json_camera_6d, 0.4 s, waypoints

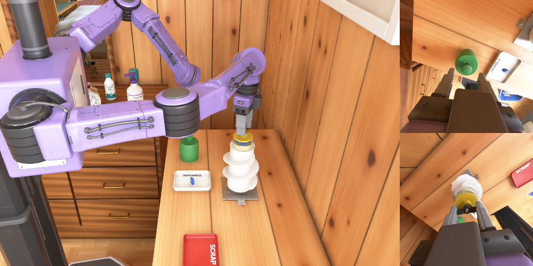R 137 -17 1068, 0 85 52, -43 47 -77, 43. L -42 -24 1290, 0 85 52, 19 51 -84, 56. Camera 795, 0 -85 -52
{"right": {"position": [0.137, -0.017, 1.068], "rotation": [0.903, 0.223, -0.368, -0.431, 0.469, -0.771], "gripper": 0.043}, "left": {"position": [-0.042, -0.024, 1.290], "rotation": [0.981, -0.103, 0.165, 0.195, 0.513, -0.836], "gripper": 0.056}}

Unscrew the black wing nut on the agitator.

{"right": {"position": [0.136, -0.018, 1.068], "rotation": [0.992, -0.068, 0.105, 0.125, 0.516, -0.847], "gripper": 0.033}, "left": {"position": [-0.042, -0.024, 1.290], "rotation": [0.981, -0.103, 0.165, 0.195, 0.513, -0.836], "gripper": 0.056}}
